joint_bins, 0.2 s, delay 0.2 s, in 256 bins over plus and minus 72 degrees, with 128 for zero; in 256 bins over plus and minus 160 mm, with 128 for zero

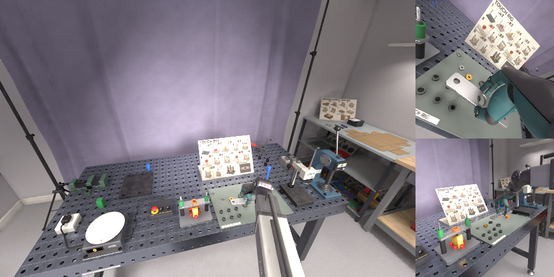R joints 16 86 74 14 -52 -24, 689 -134 972, -1 0 -100, 100 4 -1, 33, tips 15 21 122, 24 69 123, 6 69 123, -8 28 66, -17 31 57. Torso joints 712. Base. Camera 45 160 1720, 88 -11 -47, -12 -99 0

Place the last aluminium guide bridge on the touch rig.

121 132 124 124 125 135 49 128 128 128 128 128 128 128 128 128 128 128 127 128 128 127 128 128 128 128
